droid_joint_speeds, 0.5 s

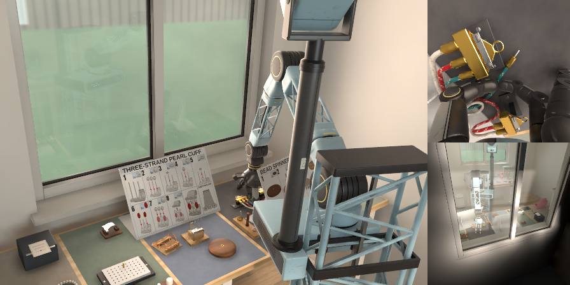R joints -4 51 3 110 -5 18 12, 662 68 4, 1 1 -100, 100 -1 1, 0, tips 0 -14 158, 30 120 161, 0 8 160, -30 121 160. Torso joints 546. Camera -957 645 1054, 89 -21 -40, -21 -98 4

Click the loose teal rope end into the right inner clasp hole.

[0.00, 0.00, 0.00, 0.00, 0.00, 0.00, 0.00, 1.00, 0.000, 0.002, -0.001, 0.000, -0.019, 0.015, 0.000, -0.002, -0.002, 0.000, -0.018, 0.011, 0.000]
